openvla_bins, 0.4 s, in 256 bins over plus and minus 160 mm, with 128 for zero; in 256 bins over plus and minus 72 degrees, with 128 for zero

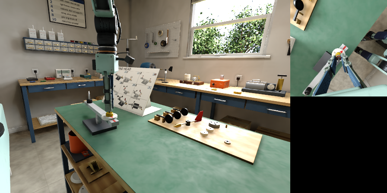R -136 30 529, -3 97 23, 3 23 -97, 19. Base. Camera 294, 2 -97 -23

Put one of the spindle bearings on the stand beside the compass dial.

128 135 130 128 128 128 18 128 128 128
